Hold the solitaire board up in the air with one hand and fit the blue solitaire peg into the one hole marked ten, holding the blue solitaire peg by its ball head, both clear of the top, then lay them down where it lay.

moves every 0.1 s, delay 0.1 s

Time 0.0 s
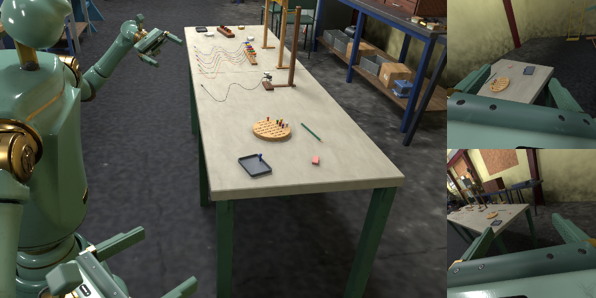C531 R484600346571507570570504428110e407647342 L458600567572514432434543439110e369642589

hold
R500503500e494500497 L500503500
R501510500e486503493 L501510500e499508501
R501519500e483509491 L501519500500500501500e499516501
R501524500500500501500e485514493 L501525500e500522500
R501526500e488516496 L501526500e500525498
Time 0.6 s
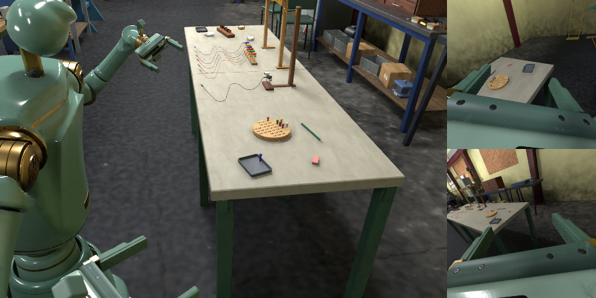C531 R484606346571507570570505429110e402649340 L458607567572515432433543439110e368646589

R499524500e490517498 L500524500e501525497
R498520499500500499500e492516498 L498520500e502523498
R498512499e495514497 L498512500500500499500e504520501
R498503500500500499500e497506497 L498503500
Re498501499
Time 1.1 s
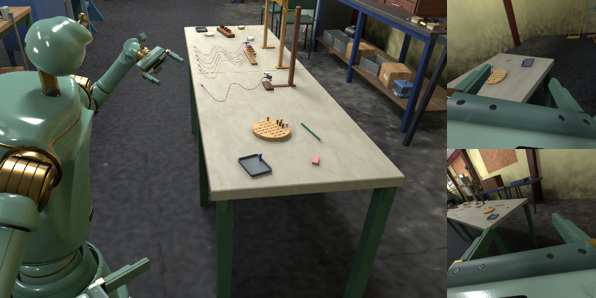C531 R484617346571507570570505428110e398658338 L458617567572514432434543439110e369659588

L498499499
hold
hold
L521507497499497502500
R499500500 L542512493499494505500
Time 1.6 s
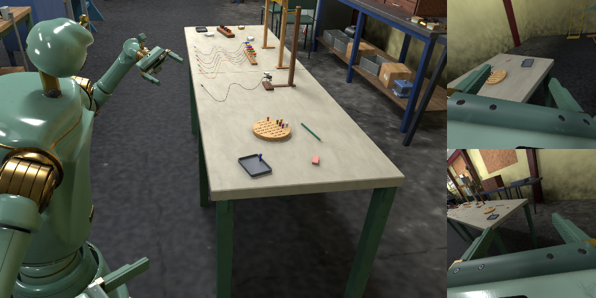C531 R484616346571507570570504429110e397658338 L461618567573514433434542438110e371659589

L551515491499493506500
L551515492499492506500
L549515493499491506500
L548515493499491506500
L546514493499490507500
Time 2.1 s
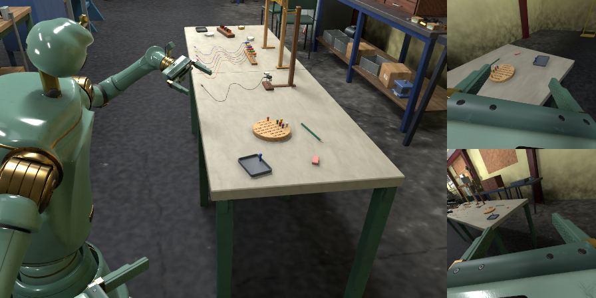C531 R484616346571507570570504428110e397658338 L488626562579522443439533428110e382648596

L544513493499489508500e526472511
L541512495498489508500e529479507
L539512496498488508500e533492501
L537512496498487509500
L535511495498487509497
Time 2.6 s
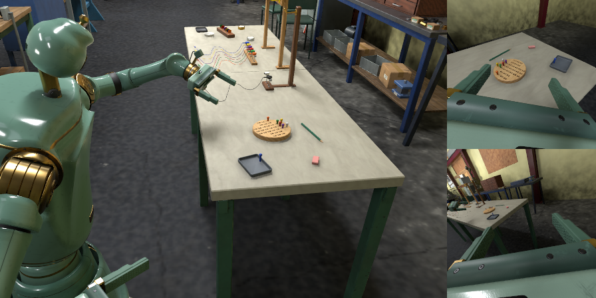C531 R484616346571507570570504428110e397658338 L509633558584533456448523418110e395640599

L533511495498487509500
L531510496498486510500
L530510496498486511500
L529509496498486511497
L527509495498485511500
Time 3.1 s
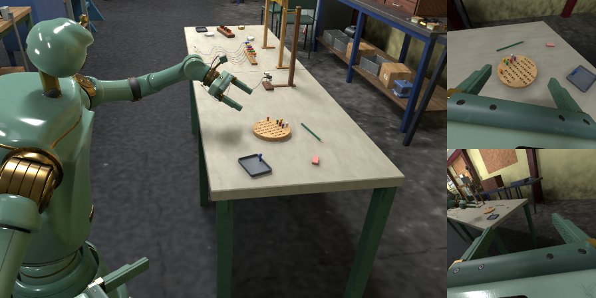C531 R484616346571507570570504428110e397658338 L526639555584548475465511407104e416643593

L526509495498485511500
L526509495498485511500
L525509495498486512500
L524509495498486512500e532478481
L525509495498485511496e530471481
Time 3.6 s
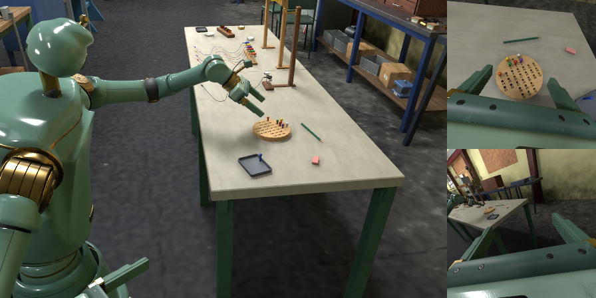C531 R484616346571507570570504428110e397658338 L541645552576565493489503401104e435639582

L525508496497485511500e530470477
L522507496498486511500e528472474
L513504497499491507500e517482482
hold
hold
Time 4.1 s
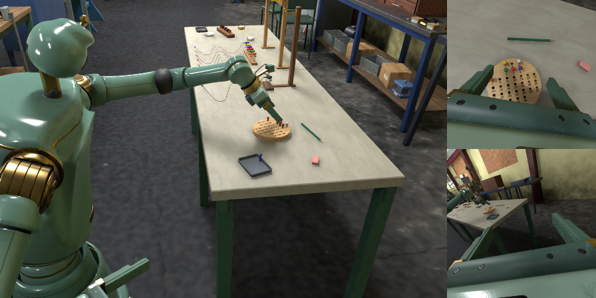C531 R484616346571507570570504428110e397658338 L551649550564576506510500401100e450625571

hold
hold
L500499500
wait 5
L499499500
hold
hold
L519508504501500496500e506499491
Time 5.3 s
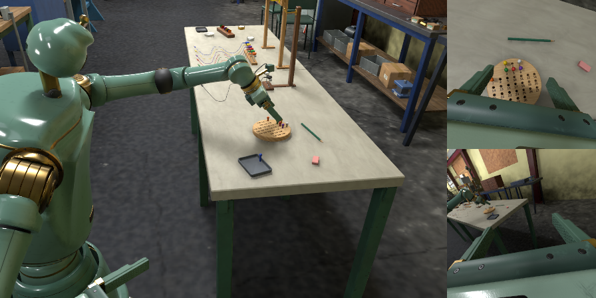C531 R484616346571507570570504429110e397658338 L551649550564576506510500401100e450625570

L537517507501500493500e515499479
L538525505500500494500e516504473
L529530504500500496500e514509473
L515529502
L502524501501500499500
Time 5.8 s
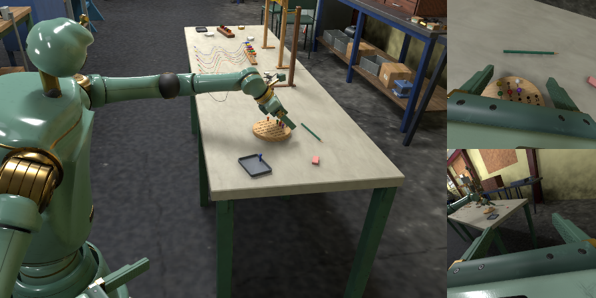C531 R484616346571507570570504428110e397658338 L566659552570572507510499401100e456626560

L490513501
L481504502500500500500
L470500504500500503500
L463501506499500505500
L460501507499500505500
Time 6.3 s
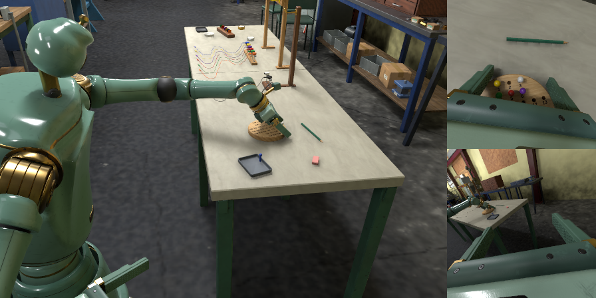C531 R484616346571507570570504429110e397658338 L559665553569572507510500401100e451631567

L458501508499500506500
L458501508499500506500
L459500508499500506500
L459500507499500506500
L459500507499500506500
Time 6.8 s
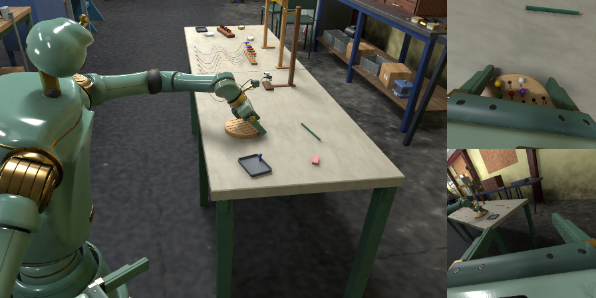C531 R484616346571507570570504429110e397658338 L537666558562578507511500401100e437630583

L459501508499500506500
L459501508499500506500
L459500508499500506500
R501500503 L461500507499500505500
R506504520499500501500 L470500504499500504500
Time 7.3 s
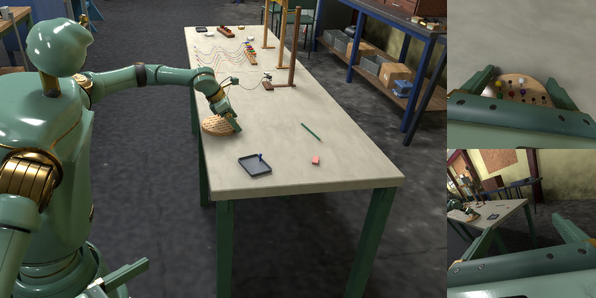C531 R484616346571507570570504429110e397658338 L513666562553584506511500401100e419627595

R512509539498500503500 L480497500499501501495
R516512548497501503500 L491481499499501494500
R515512549497501503500 L497466500498501488490
R514511549497500503500 L495465499496500484482
R515511549497500503500 L489474498493500483476
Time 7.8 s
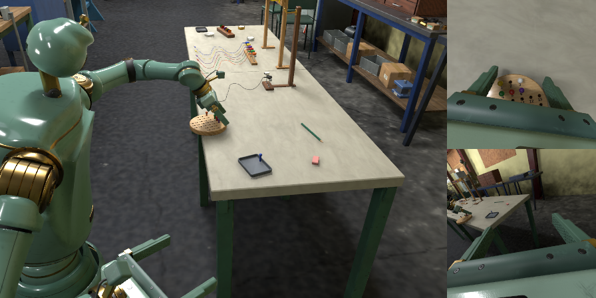C531 R491621365571513569569505428110e398662341 L506658563560580503509497400085e412625598

R515511549497501503500 L486481498491499484500
R515512549498501503500 L485486498490499486494
R515512549498500503500 L486491499488499487500
R515511548497500503500 L486494499487499487495
R514511549496501503500 L486496500486499488500
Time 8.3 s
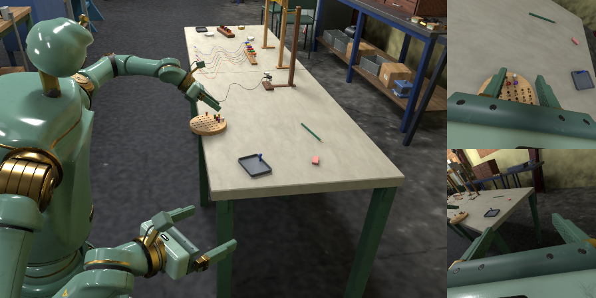C531 R500628395571521567568505427110e407657338 L498648562581558492508475404050e389620603

R513511550496501504500e533477492 L486498500485499489494
R513510549496501504500e539474494 L487500501485498489500
R512509545495501505490e543478500 L487500501486498490494
R508507535496501504500e537489506 L489500501489499493500
R505504524497500503500 L492500501492500495500
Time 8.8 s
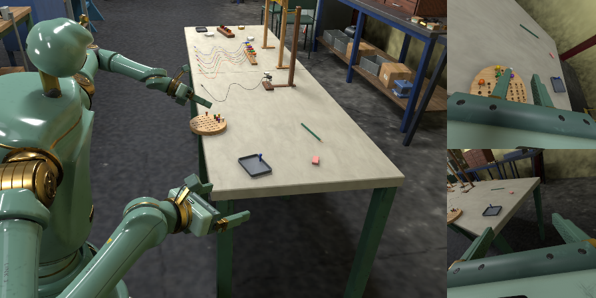C531 R508634420570532564566504425110e427647337 L491648562590539482505449414038e376613602

R504503518498500502500 L494500500494500496500
R505503517498500502500 L493500502494499497500
R504503517498501503500 L493500502494499497500
R504503521497501503487 L493500500493500497497
R506504528496500504500 L491502500491499496497
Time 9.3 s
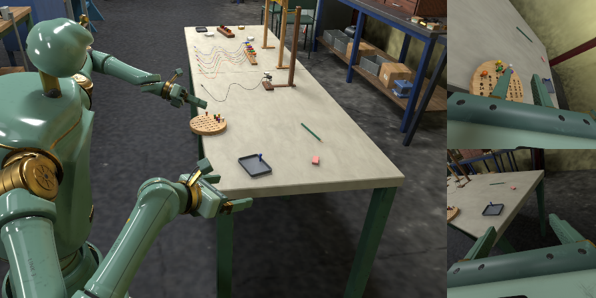C531 R510636429569537562566505425100e436649342 L488648563593531479502440420038e371616601

R508505534495500505488 L489503502489499495500
R508506541494501506500 L486503502486499495500
R508506546493502507488 L483504502483499495500
R508506549492502508500 L481504502482499496500
R507506550492501509487e541477547 L480504503482499496500
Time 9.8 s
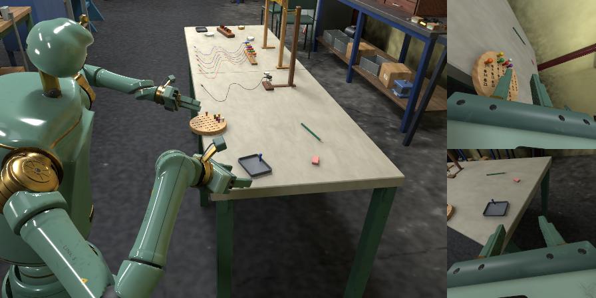C531 R515639449565550557564504423063e458650360 L481649564595518476498423436035e360630597

R507506550492501509500e537465544 L480506504482500497500
R508506549492502509488e532458543 L482507504482500497500
R508506549492502509500e526456546 L484510504482499498500e484507489
R508505549492501509491e520456549 L486513503482499499500e489502492
R508507544492501509500e513462547 L490518502483499501500
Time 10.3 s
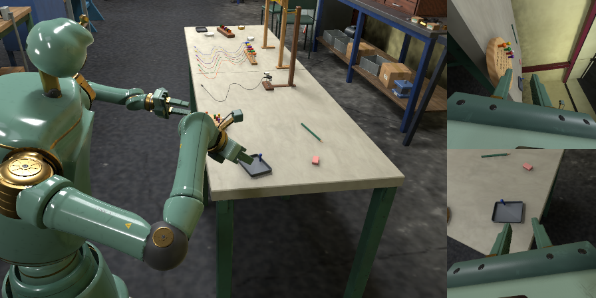C531 R520643476557568545561502421038e477631385 L472652566596504473495406466035e348638589

R508511538493501508500e507473544 L493524501482500503500
R508517527496501506500e503491534 L497525500484500503500e507496506
R508523516498501504500 L500522497487501502500e519477519
R507522507499500502500 L502517498491500502500e529468524
R504511503499500501500 L502510500e520481514
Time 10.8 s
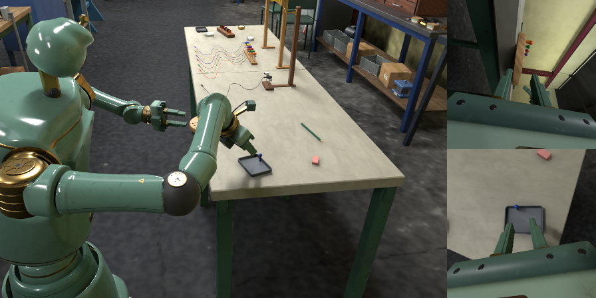C531 R525650494549580536559500419029e481621405 L468664566596500474499400496035e350635592

R500502501
L499498500499500500500
R499500499501500500500
hold
hold
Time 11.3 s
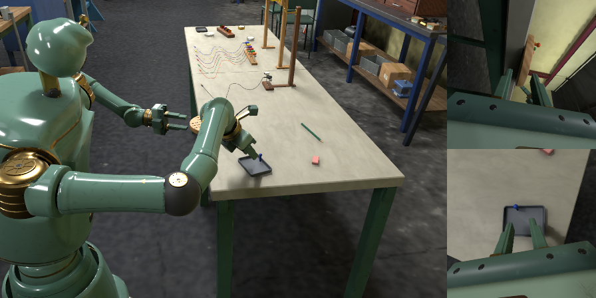C531 R526654495548580535559500419029e481623406 L469666567597500475500400501035e355630595

R506502506500500500496 L505496498e506498503
R513504513500500500494 L511494497e515495507
R515506517 L514496497e518492509
R514505516 L514498496501500500497e522492509
R510505512 L514498496e524491509
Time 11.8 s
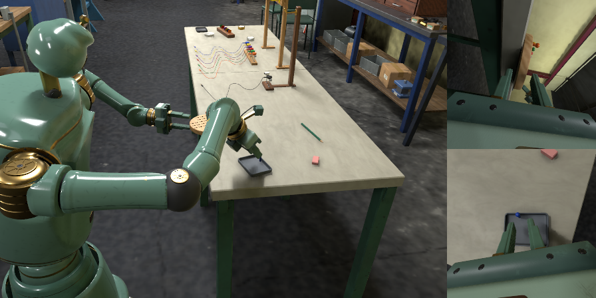C531 R530655499547581535559501419023e480623412 L473665566597500474500400501035e360628598

R508506509 L513499496e523494507
R507507506 L508499497e514496504
R505506504 L502499499e505498501
L499499500e501500500
R500501500
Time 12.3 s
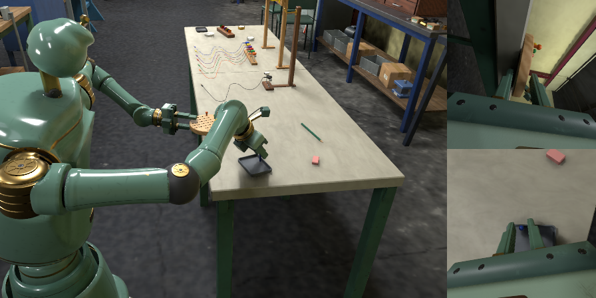C531 R535659504547581535559501419023e479625419 L478665564597501475501400500032e369625601

L500500500
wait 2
R499499500
R499499500
R498498500
hold
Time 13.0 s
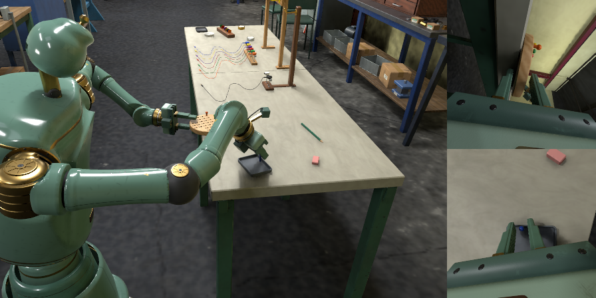C531 R535659504548580535559501419023e479625419 L478665564597501475500400500032e369625601

hold
hold
R501501500500500500491 L500499500500500500468
R501502500500500500477
hold
hold
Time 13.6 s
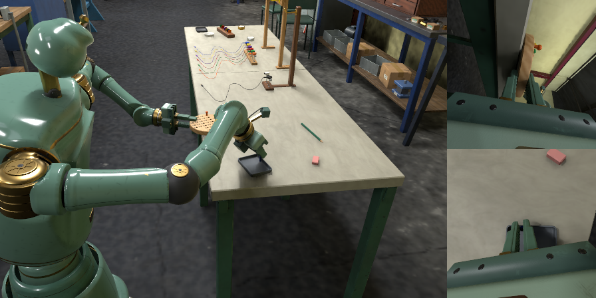C531 R535659504548580535559500419008e479625419 L478665564597501475501400500017e369625601

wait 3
R499486501500501500500 L501486497
R497470505501502500500 L504472493501501500500e493495499
R489462514502503501500 L510470482502502499500e508490504
R483464523502504501500e495474519 L517477472502502499500e525490507
R481467528503506502500e493471525 L522482467502502500500
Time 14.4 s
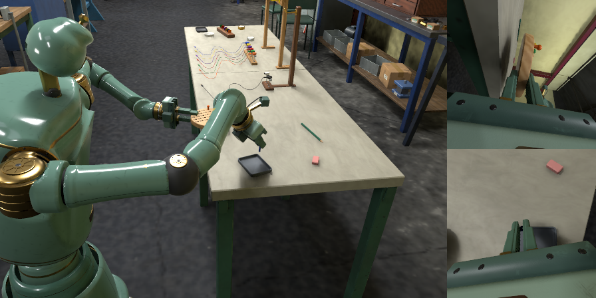C531 R533649507548580536557502418007e479619422 L481656561596502474501400498017e368623601

R479466531503506502500 L523482465503502500500
R477466531503506501500 L522482464503502500500
R477467531503506501500 L522482465503502500500
R479470529504505501500e482475528 L522482465503502500500
R481476526504505501500 L521483467503502500500
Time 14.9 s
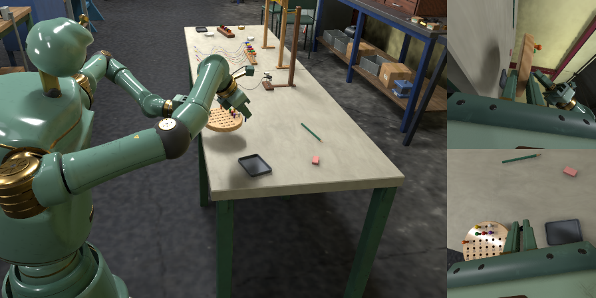C531 R521630525549580534546509412007e470602441 L494647541595505470503400492017e394619603

R487493518503504501500 L512489479
R493510510 L504496493
R497510504501501500500
R499503501
R499500499
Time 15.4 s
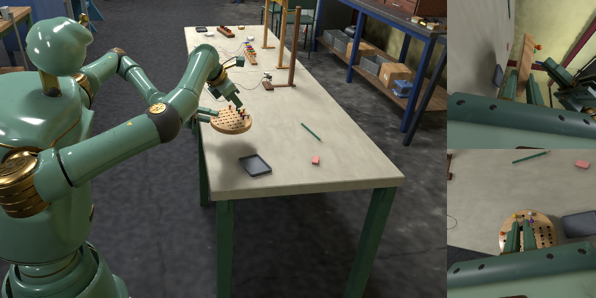C531 R516629532550579535542513410007e468602446 L499644533595506469503401490017e401617602

hold
L499499500
hold
hold
R499503500
R499508500
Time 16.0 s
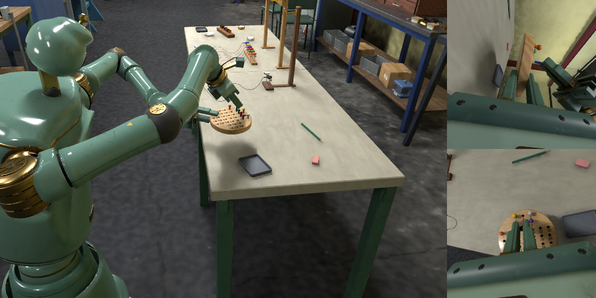C531 R516630532550579535542513410007e468602445 L499644533595506469503401490017e401617602

R499510500
R498509500
R498505500
hold
hold
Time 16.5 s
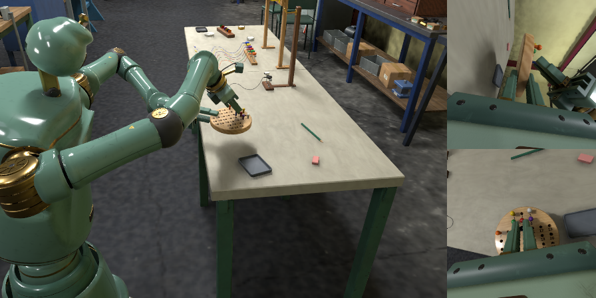C531 R516634532550579535542513410007e469604445 L499644533595506469503401490017e401617602

hold
R499502500
R499504500
R499505500
R499505500
R499505500
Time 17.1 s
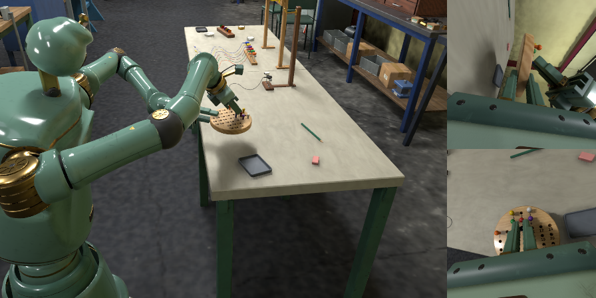C531 R516636532551579535542513410007e469606445 L499644534595507469504401490017e401617602

R499505501 L500497499500501498500
R500506501e500499499 L500498499
R500506501
R499505501
R498505501
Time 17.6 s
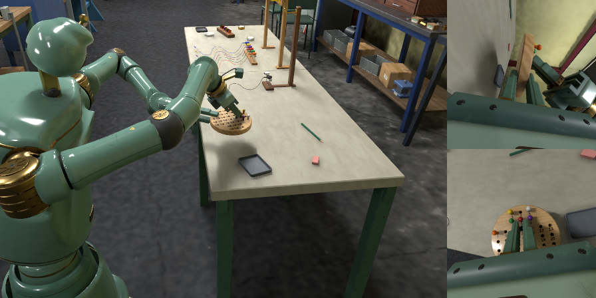C531 R516638533550579535542513410007e469606445 L499645534595507469504401489017e401617602

R498504501
R498504500
R499504500
hold
hold
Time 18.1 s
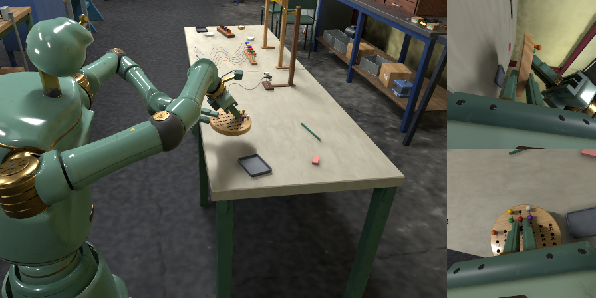C531 R516640533551579535542513410007e469606444 L499645534595508469505401489017e401617602

hold
R499499500
R499495499
hold
hold
hold
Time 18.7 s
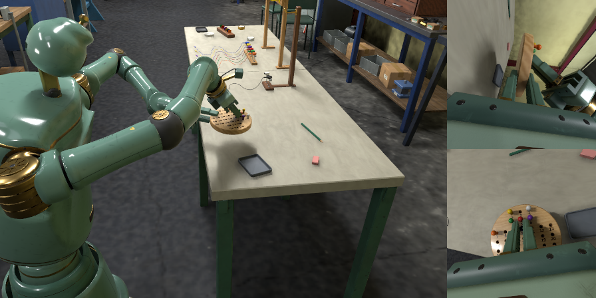C531 R516638533551579534542513410007e469605444 L499644533595506469503401489017e400617602

R499499500501500501510
R498499500501500501506
R498499500500500500500
R499500500
hold
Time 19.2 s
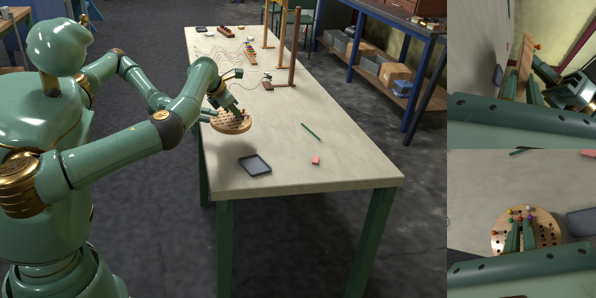C531 R516638533550579535541513410013e469606444 L499644533595506469503401489017e400617602

hold
hold
hold
hold
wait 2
R500499499
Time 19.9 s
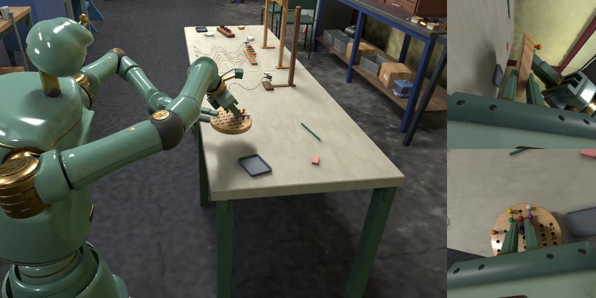C531 R516638533550579535541513410013e469606444 L499644533595506469503401489017e401617602

hold
hold
R497491497
R495483493500500500507 L497499502
R493480483 L489505514499499499500
